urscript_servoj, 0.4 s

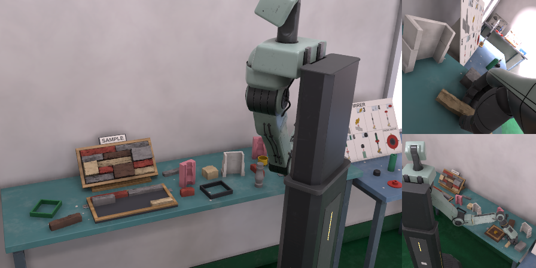R joints 82 30 75 -22 -75 38, 120 -687 821, 0 0 -100, -49 -87 0, 22, tips 19 35 148, 31 76 150, 8 76 150, -14 49 76. Torso joints 619. Base. Camera -587 1273 1802, 54 -74 -39, -80 -59 2
servoj([1.4253, 0.5244, 1.3034, -0.3911, -1.3099, 0.6588])
rq_move(206)
set_thumb([0.019, 0.035, 0.148])
set_index([0.031, 0.076, 0.150])
set_middle([0.008, 0.076, 0.150])
set_ring([-0.014, 0.049, 0.076])
set_torso([0.619])
set_base([0.000, 0.000, 0.0000])

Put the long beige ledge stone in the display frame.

servoj([1.4181, 0.4944, 1.4532, -0.3898, -1.3735, 0.6282])
rq_move(238)
set_thumb([0.021, 0.057, 0.142])
set_index([0.029, 0.064, 0.146])
set_middle([0.008, 0.066, 0.146])
set_ring([-0.014, 0.050, 0.071])
